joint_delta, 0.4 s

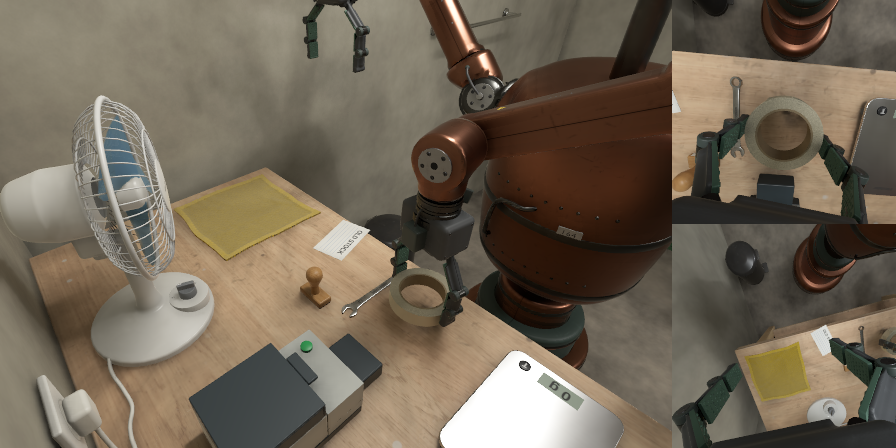R joints 36 135 -1 108 141 -103 23, 372 -463 336, 0 0 -100, 0 100 0, 138. L joints 130 35 -104 104 123 -63 71, 542 -44 67, 0 0 -100, 18 98 0, 110. Torso joints 295. Camera 954 201 565, -53 -60 -60, -75 66 -1

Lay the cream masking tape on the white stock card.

R499500500501500501500500 L511365542387526479540487 T501
